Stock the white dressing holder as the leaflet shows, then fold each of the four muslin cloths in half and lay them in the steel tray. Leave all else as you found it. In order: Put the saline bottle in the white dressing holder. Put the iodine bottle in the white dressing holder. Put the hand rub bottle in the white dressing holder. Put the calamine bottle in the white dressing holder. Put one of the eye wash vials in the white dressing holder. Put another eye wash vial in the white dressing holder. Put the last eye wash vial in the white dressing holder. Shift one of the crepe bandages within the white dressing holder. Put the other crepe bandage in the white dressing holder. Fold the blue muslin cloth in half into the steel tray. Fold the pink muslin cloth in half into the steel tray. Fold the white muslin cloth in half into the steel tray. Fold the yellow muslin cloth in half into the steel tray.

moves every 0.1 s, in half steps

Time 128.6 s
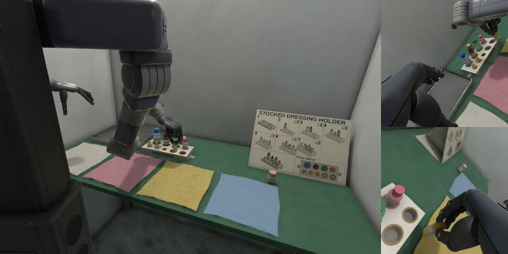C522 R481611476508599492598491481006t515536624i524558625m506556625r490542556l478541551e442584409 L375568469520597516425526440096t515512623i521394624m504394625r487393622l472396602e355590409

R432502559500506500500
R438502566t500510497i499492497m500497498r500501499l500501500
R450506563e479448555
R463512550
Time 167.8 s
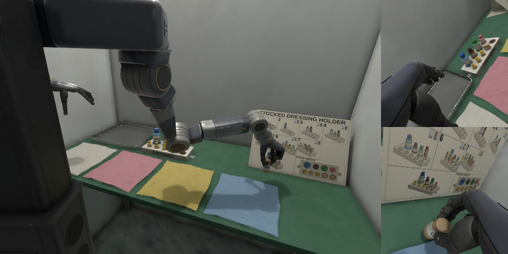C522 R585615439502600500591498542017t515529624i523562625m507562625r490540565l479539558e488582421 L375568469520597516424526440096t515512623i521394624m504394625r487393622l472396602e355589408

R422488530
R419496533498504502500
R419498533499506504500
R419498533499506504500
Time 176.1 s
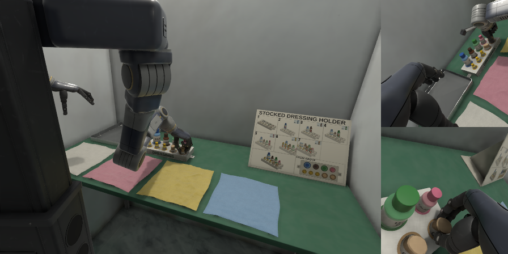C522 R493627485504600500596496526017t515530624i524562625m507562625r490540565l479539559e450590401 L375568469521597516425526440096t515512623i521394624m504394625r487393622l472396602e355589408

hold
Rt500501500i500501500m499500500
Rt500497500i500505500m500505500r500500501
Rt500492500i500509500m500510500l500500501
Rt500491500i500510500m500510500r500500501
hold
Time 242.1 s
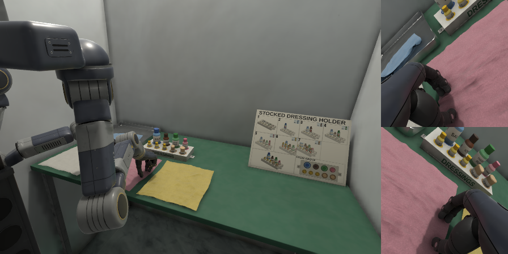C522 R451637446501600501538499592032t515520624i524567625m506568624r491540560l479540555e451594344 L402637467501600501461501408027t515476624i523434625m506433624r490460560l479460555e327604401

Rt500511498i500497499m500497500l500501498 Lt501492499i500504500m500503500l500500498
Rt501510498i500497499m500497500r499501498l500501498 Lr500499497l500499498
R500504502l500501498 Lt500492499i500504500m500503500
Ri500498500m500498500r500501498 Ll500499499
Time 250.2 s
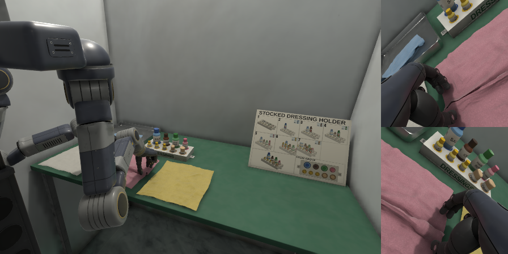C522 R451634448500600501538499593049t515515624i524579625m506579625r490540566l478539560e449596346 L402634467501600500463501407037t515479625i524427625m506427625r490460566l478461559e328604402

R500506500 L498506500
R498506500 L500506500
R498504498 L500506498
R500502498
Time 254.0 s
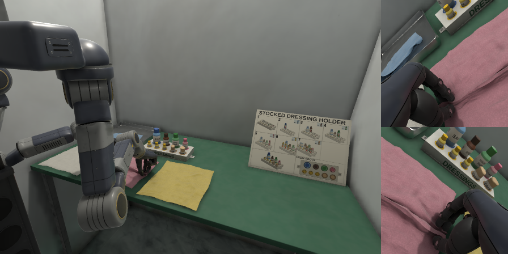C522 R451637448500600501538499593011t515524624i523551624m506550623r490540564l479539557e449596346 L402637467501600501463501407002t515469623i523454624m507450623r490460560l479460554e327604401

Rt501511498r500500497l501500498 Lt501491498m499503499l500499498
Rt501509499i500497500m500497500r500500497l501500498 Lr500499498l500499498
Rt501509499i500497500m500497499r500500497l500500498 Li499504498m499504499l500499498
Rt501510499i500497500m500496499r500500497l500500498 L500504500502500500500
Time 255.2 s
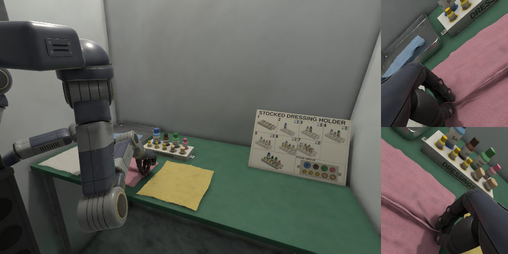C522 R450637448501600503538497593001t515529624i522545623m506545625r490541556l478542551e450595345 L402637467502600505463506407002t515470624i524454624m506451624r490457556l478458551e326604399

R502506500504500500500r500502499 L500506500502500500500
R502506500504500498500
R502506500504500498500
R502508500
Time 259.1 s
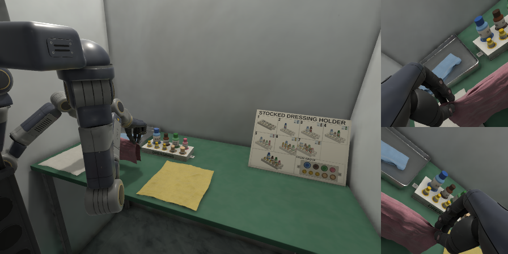C522 R438602459506598517535482592000t515531624i523545624m506545625r490543556l478542551e440605367 L389602478507598516465518408000t516469624i524454624m506452624r490457556l478458551e330605407

R434476551511498495500 L432476549512498497500
R434476551512498497500 L432476549512498497500
R434476553512498497500 L432476549512496497500
R437478556512498497500 L434478553512496497500
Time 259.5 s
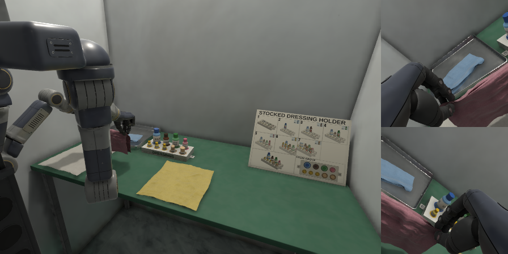C522 R424596472509596525533473591000t515531624i523545624m506545625r490543556l478542551e432606381 L374596489509597525467526409000t516468624i524454624m506452624r490457556l478458551e332605403

R443482560512498497500 L441482560514498496500
R456488568512498497500i499496499 L454488568514500496500
R467494575514498496500 L467494575513500494500
R476500580514500496500e464488535 L474498580511500495500
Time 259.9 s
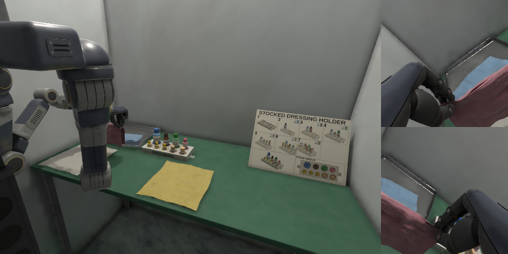C522 R413594487512594533531465588000t515532624i523545624m506545625r490543556l478542551e423604391 L364594505512593534469536412000t516468624i524454624m506452624r490457556l478458551e334606409

R480502581514500496500t501510497 L480500581512500497500
R492502582512500497500 L492500582512498497500
R508502584512500497500 L506502582512498497500
R522502582512500497500 L520502580512500497500
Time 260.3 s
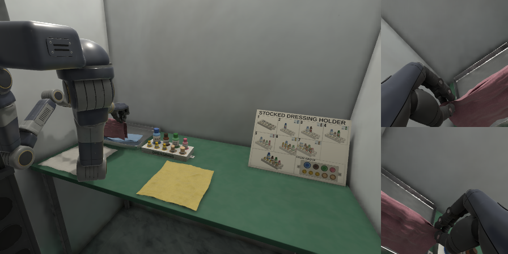C522 R411594506515590541530457585000t515532624i523545624m506545625r490543556l478542551e417601400 L361594524515590541470544415000t516468624i524454624m506452624r490457556l478458551e333606421

R530504581510500497500 L528502579510500497500
R534506580510500499500 L532502579510500497500
R534506578510500499500 L532504579510500499500
R531506573508500499500 L531506573508500499500
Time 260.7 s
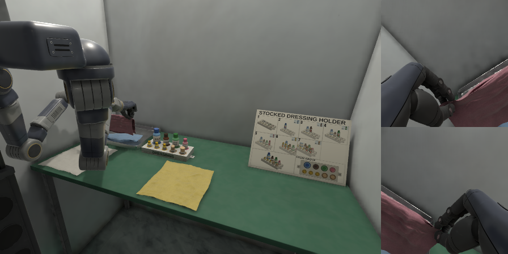C522 R417595525517587547529450582000t515532624i523545624m506545625r490543556l478542551e415597409 L367595543517587547471550418000t516468624i524454624m506452624r490457556l478458551e333603434

R529508567508500499500 L528506565508500497500e496484551
R528512561508500499500 L526508561508500497500
R527512557 L525512557
R527512557504500500500 L527512555504500500500
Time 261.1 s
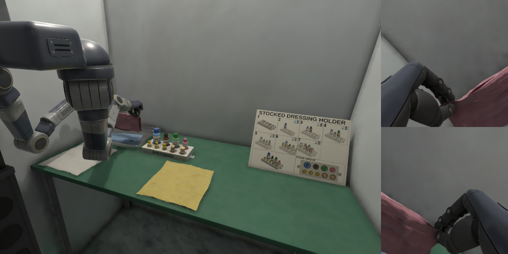C522 R422597540518585550528447580000t516532624i523545624m506545625r490543556l478542551e415592419 L373597558518585550472553420000t516468624i524454624m506452624r490457556l478458551e333600444

R527514557506500497500 L525512557506500499500
R525514557 L523512558
R525512557504500500500 L523510558504500498500
R525512557506500499500 L523510558506500497500
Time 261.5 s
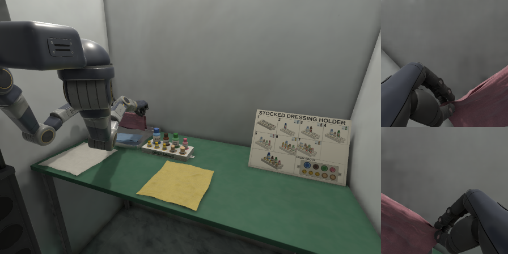C522 R427600554519583552527444578000t516532624i523545624m506545625r490543556l478542551e417586428 L378600571519583552472556422000t516468624i524454624m506452624r490457556l478458551e335595454

R523512558 L521510556506500499500
R523512558504500500500 L523510556504500500500
R523510552506500499500 L521510552504500500500
R516506528 L514504531504500500500
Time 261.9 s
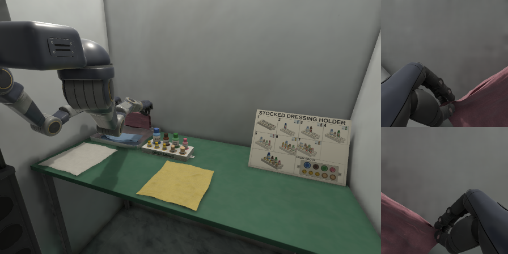C522 R432603567520581555527441577000t516532624i523545624m506545625r490543556l478542551e422575440 L382603584519581555473558423000t516468624i524454624m506452624r490457556l478458551e338588464

R507500505 L505498507
hold
L499496494
hold
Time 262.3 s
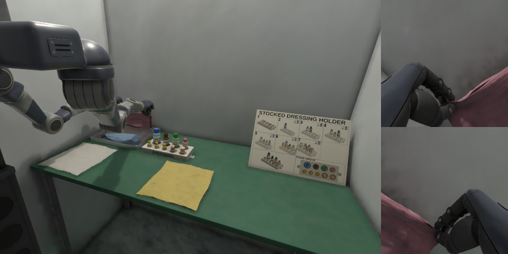C522 R433603568520581556527441576000t516532624i523545624m506545625r490543556l478542551e423574441 L383603586520581556473559424000t516468624i524454624m506452624r490457556l478458551e338587465

hold
R503498496 L504500498
R505496493
hold
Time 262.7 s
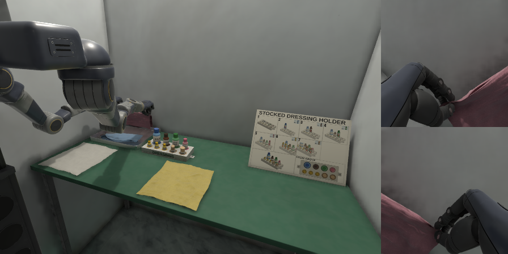C522 R433603568520581556527441576000t516532624i523545624m506545625r490543556l478542551e423574440 L383603586520581556473559424000t516468624i524454624m506452624r490457556l478458551e338587465

L501496496
R501498496
L502498498
hold
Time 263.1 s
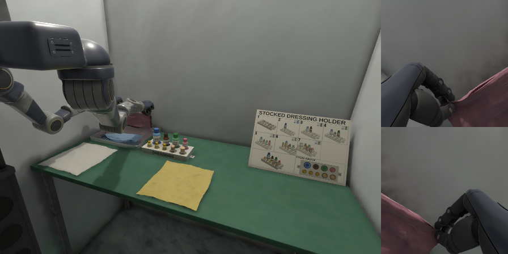C522 R433603568520581556527441576000t516532624i523545624m506545625r490543556l478542551e423574440 L383603586520581556473559424000t516468624i524454624m506452624r490457556l478458551e339587465

hold
hold
hold
hold
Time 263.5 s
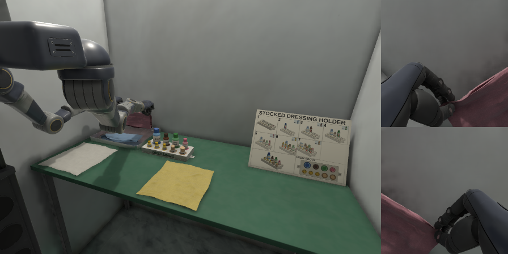C522 R433603568520581556527441576000t516532624i523545624m506545625r490543556l478542551e423574440 L383603586520581556473559424000t516468624i524454624m506452624r490457556l478458551e339587465

hold
hold
hold
hold
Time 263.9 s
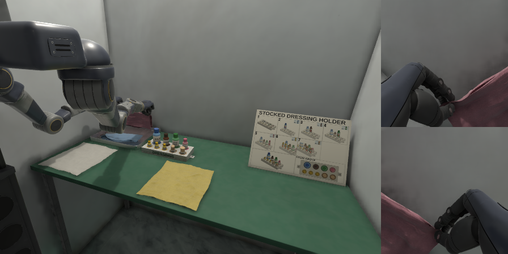C522 R433603568520581556527441576000t516532624i523545624m506545625r490543556l478542551e423574440 L383603586520581556473559424000t516468624i524454624m506452624r490457556l478458551e339587465

hold
hold
hold
hold
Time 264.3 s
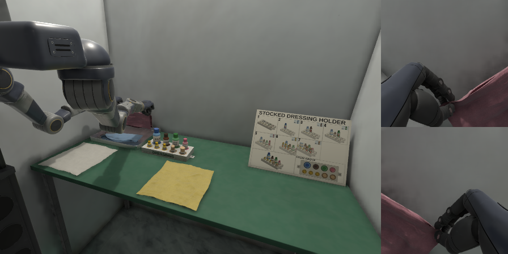C522 R433603568520581556527441576000t516532624i523545624m506545625r490543556l478542551e423574440 L383603586520581556473559424000t516468624i524454624m506452624r490457556l478458551e339587465

hold
hold
hold
hold
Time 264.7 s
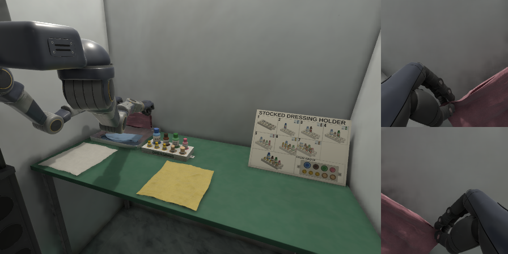C522 R433603568520581556527441576000t516532624i523545624m506545625r490543556l478542551e423574440 L383603586520581556473559424000t516468624i524454624m506452624r490457556l478458551e339587465

R501510496 L500510496
R500522496 L500524496
R499526492 L499530494
R499524488 L497526490
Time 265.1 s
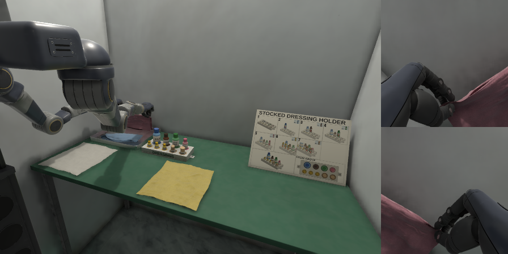C522 R433607568520581556527441576000t516532624i523545624m506545625r490543556l478542551e424574441 L383608585520581556473559424000t516468624i524454624m506452624r490457556l478458551e338587464

R496520480 L494520483
R493514473 L493514477
R492512469502500500500 L493512473502500500500
R492510471 L490510471
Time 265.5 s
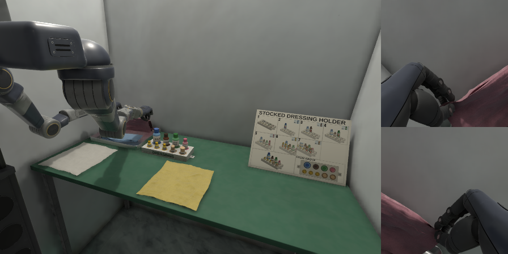C522 R431612563520580556527441576000t516532624i523545624m506545625r490543556l478542551e423580436 L381612581520580556473559424000t516468624i524454624m506452624r490457556l478458551e337591460

R492512471 L491512473502500498500
R491514473502500500500 L493514473
R491516475 L493514475502500500500
R493516475e492516481 L493516475
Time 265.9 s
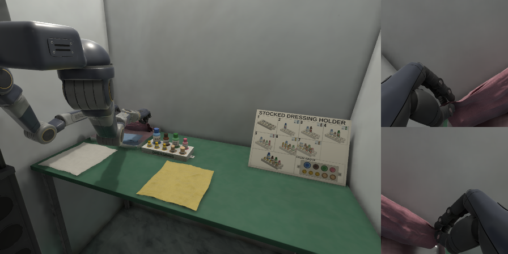C522 R429615558520580557526440575000t516532624i523545624m506545625r490543556l478542551e423585431 L379615576520580557474561425000t516468624i524454624m506452624r490457556l478458551e335595454

R495516474 L493518475
R493516475502500498500 L493516477
R493516475 L493516477502500500500
R493518475 L493518475
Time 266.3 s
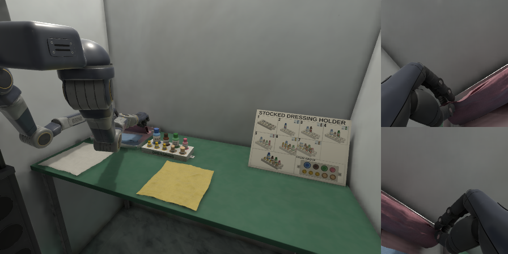C522 R427619553521579558526439575000t516532624i523545624m506545625r490543556l478542551e421589426 L378619571520579558474561425000t516468624i524454624m506452624r490457556l478458551e333598449

R493518477 L493518475
R493516477 L493516477
R493518475502500500500 L493518477
R493516475 L493518477
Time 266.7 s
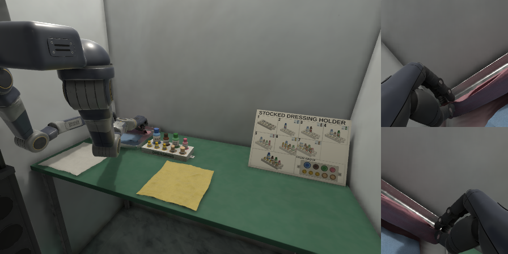C522 R425623548521579558526438574000t516532624i523545624m506545625r490543556l478542551e422592421 L376624566520579558474561426000t516468624i524454624m506452624r490457556l478458551e332600444

R493516477 L493518475
R493518477 L493516477
R493516477 L493518477
R493518475 L493516477
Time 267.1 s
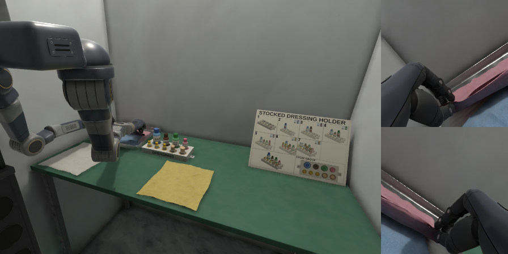C522 R424628544521579558526438574000t516532624i523545624m506545625r490543556l478542551e422595417 L374628561520579558474561425000t516468624i524454624m506452624r490457556l478458551e330602439

R493518475 L493516475
R493518477 L493516475
R495516476 L493518477
R495516476 L493516479
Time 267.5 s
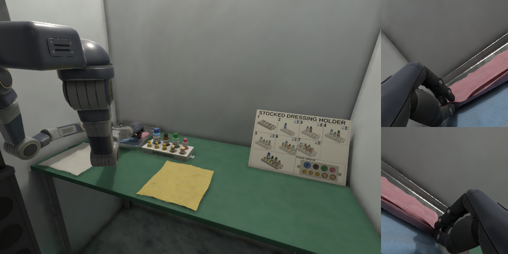C522 R422632539521579558526438574000t516532624i523545624m506545625r490543556l478542551e423597413 L372632556520579558474561425000t516468624i524454624m506452624r490457556l478458551e328603435

R496508486 L496510486
R499502494 L499502494
hold
hold
hold
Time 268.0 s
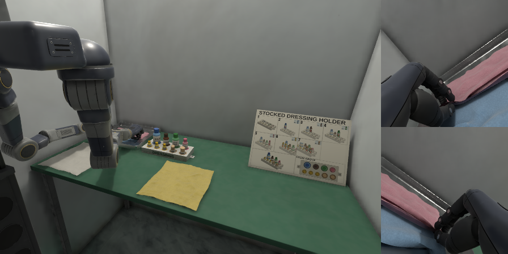C522 R422633537521579558526438574000t516532624i523545624m506545625r490543556l478542551e423598412 L372634555520579558474561425000t516468624i524454624m506452624r490457556l478458551e327603433

hold
R500498498 L500496498
R500498500 L498496498
L498496498502500500500
hold
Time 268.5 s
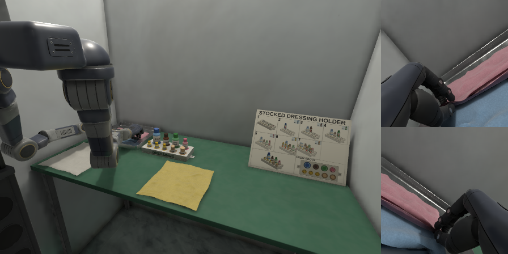C522 R421633537521579558526438574000t516532624i523545624m506545625r490543556l478542551e423598412 L371633555521579558474562426000t516468624i524454624m506452624r490457556l478458551e327603433

hold
hold
R499496492 L499498492
R496492486 L498498486
R496492484 L496498484
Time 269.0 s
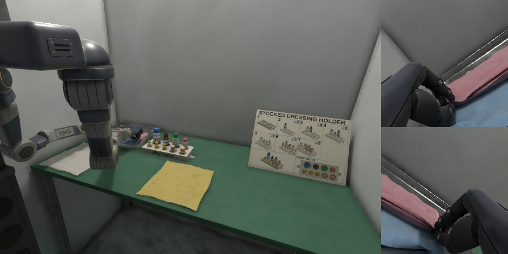C522 R421632536521579558526438574000t516532624i523545624m506545625r490543556l478542551e423599411 L371633553521579558474562426000t516468624i524454624m506452624r490457556l478458551e327603432

R496492486 L496496486
R499496490 L497496490
hold
hold
hold
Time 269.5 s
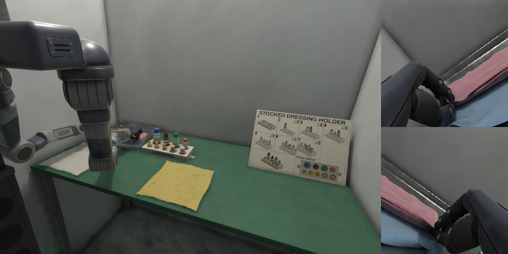C522 R420632535521579558526438574000t516532624i523545624m506545625r490543556l478542551e423599409 L370633552521579558474562426000t516468624i524454624m506452624r490457556l478458551e326604430

Rt500508498i499498499m500498498r500500501l500500501 Lt500492498i499502499m500501499r500500501l500500501
R502496498t500503499i501507502m500508500r501498503 Lt500497499i500494501m500493500r500501502l501501503
R501496496t500497501i502517502m500518501r500499505l501498504 L500496498t499502500i501485502m500485501r500501505l501502507
R500496496t499494501i501518502m500519501r500499505l501497507 L500494496t499505501i500482501m500484501r500502505l500502504
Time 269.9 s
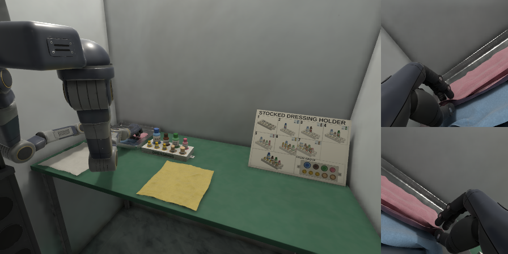C522 R420631534521579558526438574010t516532624i524556626m506557625r490541560l478540554e423599409 L370633552521579558474562426011t515468623i524444625m506441625r490458560l479460556e326604430

R500496496i500516501r500499504 L500494496i500486500m500488501l500501502
R500494496i499507499r500500502 L501496496i499493500r500500502l500500502
R500494496r500500502l500500502 L501494496m500499500r500500502
R500492496r500500502 L499494494r500500502
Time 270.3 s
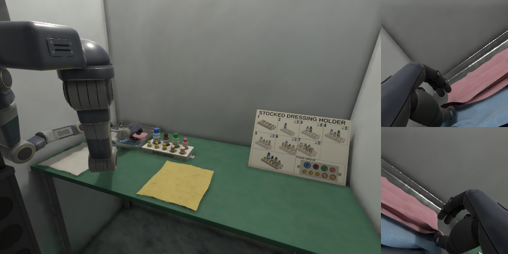C522 R420631534521579558526438574024t515527625i523566625m506566626r490541564l478539559e423599408 L370632552521579558474562426024t515473624i524434625m506433625r490459563l478461558e327604429

R499490494r500500502 L499492494r500500502l500500502
R499490490r500500502 L499488492r500500502
R498482486 L496480486
R496474480r500499501 L494472481r500501501l501500500
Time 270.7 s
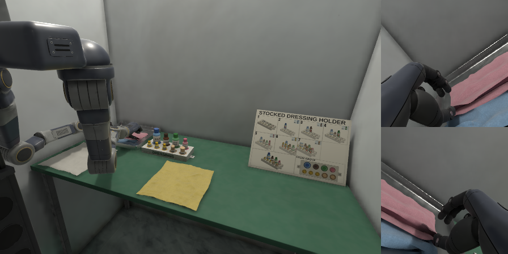C522 R420627532521579558526438574024t515527625i523567625m506566626r490541566l478539559e423600407 L370629550521579558474562426024t515473624i523434625m506434625r490459565l478461560e327604427

R493464473 L493464473r500501501
R490456465 L488456467
R487452459 L485452460
R485454458 L486454455
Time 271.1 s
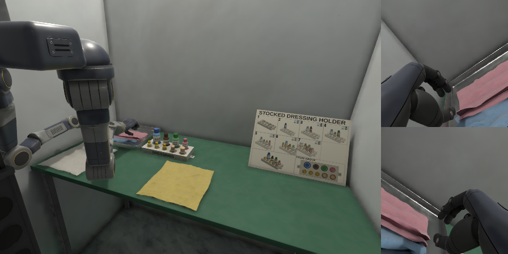C522 R417618524521579558526438574024t515527625i523567625m506566626r490540566l478539559e423602401 L367619542521579558474562426024t515473624i523434625m506434625r490460566l479461559e330606420

R490470471 L492470471
hold
L500500500
hold
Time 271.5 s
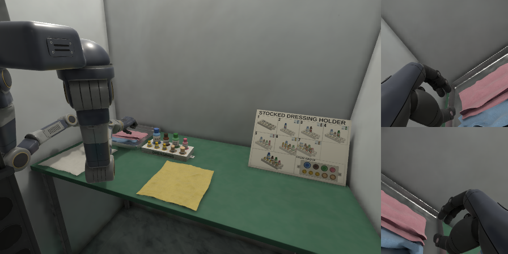C522 R416616522521579558526438574024t515527625i523567625m506566626r490540566l478539559e424603398 L366617540521579558474562426024t515473624i523434625m506434625r490460566l479461559e331606417

hold
hold
hold
R502498498 L501498496
hold
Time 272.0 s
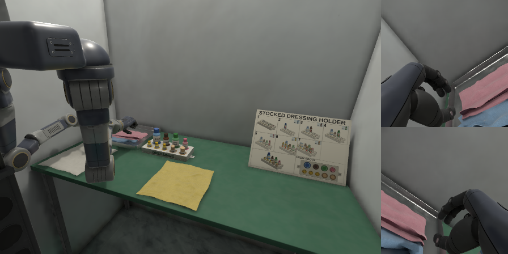C522 R416616522521579558526438574024t515527625i523567625m506566626r490540566l478539559e424603398 L366617540521579558474562426024t515473624i523434625m506434625r490460566l479461559e331606416

hold
hold
R486492471491500505500t500492500i500508500m500509500 L488492471490500503500t500508500i500492500m500492500
R473486445481500508500t500484500i500516500m500517500 L477484444481500506500t500516500i500484500m500483500
R467484434477498509500t500477500i500523500m500523500 L470480435477500509500t500523500i500477500m500477500
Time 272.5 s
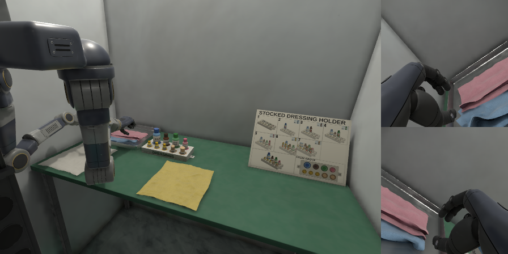C522 R413615517518583553528444578040t515520625i523575625m506575626r490540566l478539559e424604396 L364616534519583552472556422039t515480625i524426626m507426625r490460566l479461559e333606413

R467486434475498509500t500479500i500521500m500521500 L472482435477500509500t500522500i500479500m500479500
R468488436475498509500 L472484437477500509500
R466488438477498509500 L472486439477500509500
R466492438477498509500 L470490439477500507500
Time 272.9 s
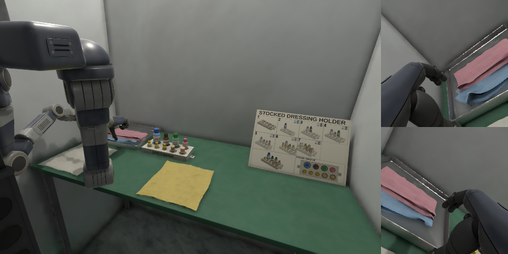C522 R405612502511592537530461587081t515499625i523595625m506595626r490540566l478539559e424604393 L357613520513592538469540414082t515502625i524405626m507405625r490460566l479461559e336605407

R466498438475496509500 L470494437475500507500
R466508438477496511500 L472504437475500509500
R464516440477496511500 L472514439475500509500
R463518442477496511500 L472518441477502509500
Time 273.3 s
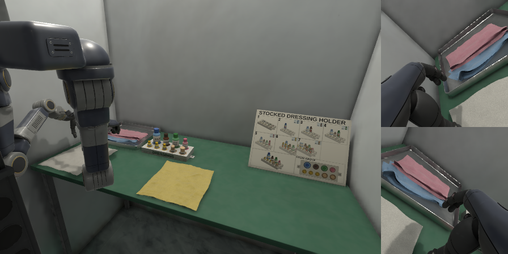C522 R397614488503598521529479593082t515499625i523595625m506596626r490540566l478539559e424604392 L351614505507598520468521408082t515502625i524405626m507405625r490460566l479461559e338605404

R465520444479496511500 L470520441477500509500
R464520442479494511500 L470522441477500509500
R467520446479496511500 L473520445477500509500
R480512466487498506500 L484512466
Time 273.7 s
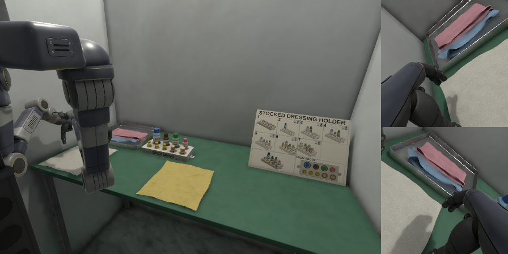C522 R389619475495600505527497596082t515499625i523595625m506596626r490540566l478539559e425605390 L344619492501600503467503406082t515502625i524405626m507405625r490460566l479461559e341604400

R493502489 L494504487
L502500498498500500500
L502498500
hold
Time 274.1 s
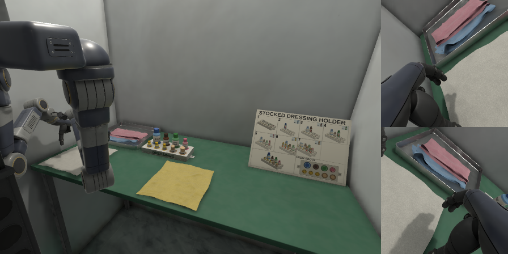C522 R388619474494600503527499596082t515499625i523595625m506596626r490540566l478539559e425605390 L343619491500600501467501406082t515502625i524405626m507405625r490460566l479461559e341604400

hold
hold
hold
L500500500
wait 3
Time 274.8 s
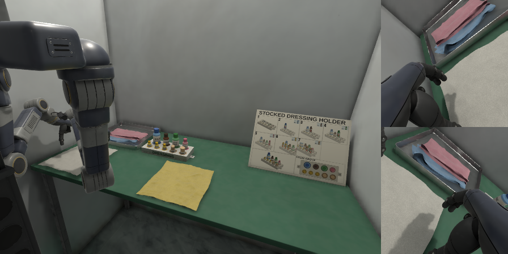C522 R388619474494600503527499596082t515499625i523595625m506596626r490540566l478539559e425605390 L343619491500600501467501406082t515502625i524405626m507405625r490460566l479461559e341604400

R500520496 L498518496
R498540496 L494540497e522494481
R496548497 L492548497
R494546497498500500500 L492546497
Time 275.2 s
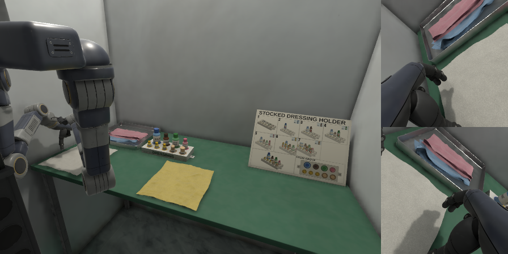C522 R387626474494600503527499596082t515499625i523595625m506596626r490540566l478539559e427605388 L342626491500600501467501406082t515502625i524405626m507405625r490460566l479461559e344603397

R494542497 L494542497
R496538499 L494538499
R500526498 L496526499
R500514498 L500514498
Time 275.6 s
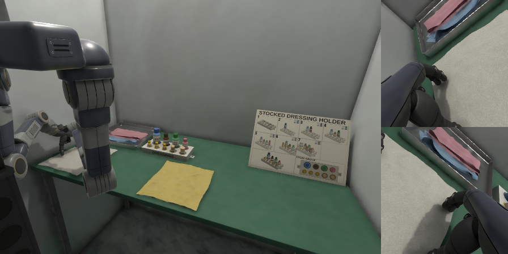C522 R386635473494600502527500596082t515499625i523595625m506596626r490540566l478539559e428605386 L341635491500600501467501406082t515502625i524405626m507405625r490460566l479461559e346602395

R500508498 L500508498
R500510498 L500508498
R502510498 L500508498
R502508498 L502508498
